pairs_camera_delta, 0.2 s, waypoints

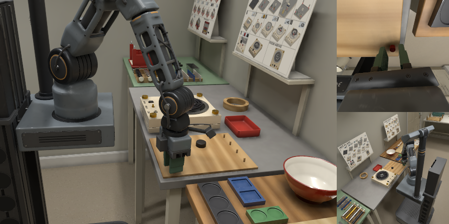R 14 147 843, -4 92 40, 39 38 -84, 28. Base. Camera 501, 5 -92 -40

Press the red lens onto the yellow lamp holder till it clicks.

position x=+2 y=+8 z=+6 rotation rx=+0.0 ry=+0.1 rz=-0.1 | base forward=+0 left=+0 turn_left=+0.0
